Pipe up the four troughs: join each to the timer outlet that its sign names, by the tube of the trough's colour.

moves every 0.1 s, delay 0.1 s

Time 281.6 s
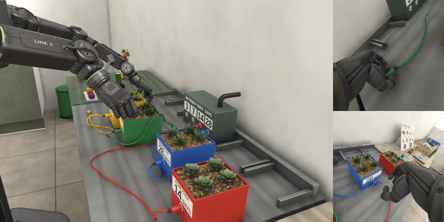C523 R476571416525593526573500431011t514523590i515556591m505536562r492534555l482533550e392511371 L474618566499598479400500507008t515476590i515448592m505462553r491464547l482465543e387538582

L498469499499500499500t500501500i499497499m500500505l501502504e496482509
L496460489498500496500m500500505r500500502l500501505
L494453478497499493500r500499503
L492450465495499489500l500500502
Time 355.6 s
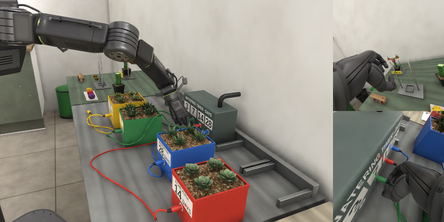C523 R522611491527587541534531411007t515525590i515554591m505537560r492534552l482533547e468525442 L367556613558578524460553425014t514480591i514442591m505463563r492466556l482468550e259526567

R497487494r500500502l500500501
R495478490t500501500i500499500r500500502l500500501
R493472490l500500501
R490470497501495500500
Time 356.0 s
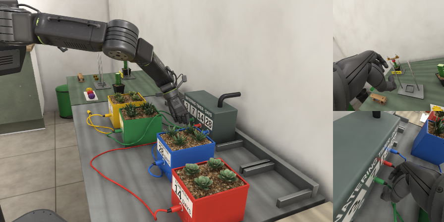C523 R521607490527587541534531411012t515522591i514557592m505536562r492534554l482533548e468523438 L367556613558578524460553425014t514480591i514442591m505463563r492466556l482468550e259526567

R488471508502490500500l501500501
R485468520504484499500
R482464527505480499500
R479460530505477499500
